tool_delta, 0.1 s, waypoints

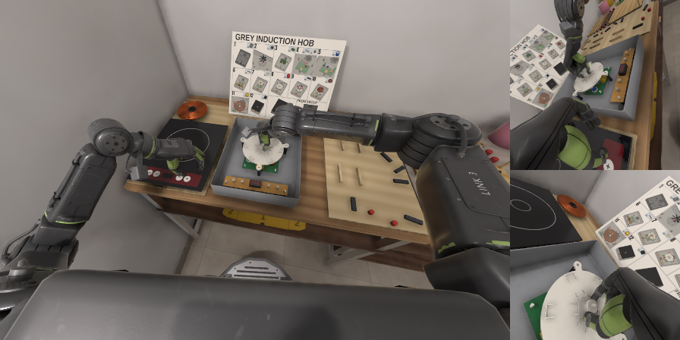R 33 479 453, -1 100 2, -31 -2 95, 9, tips 16 30 124, 16 63 125, 6 45 63, -10 42 56, -22 42 51. L -204 445 313, 2 100 3, -83 3 -55, 37, tips 15 -21 124, 23 -73 125, 7 -72 125, -10 -40 66, -22 -39 60. Base. Head 3 55. Camera 553, 0 82 57, 100 0 0

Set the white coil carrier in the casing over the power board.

R500500506500500500491t502514496i502487496m500500500r500499501l500500500 L499500500500500501501t500500500i500499500m500500500r500500500l500500500 B500500500 E502500
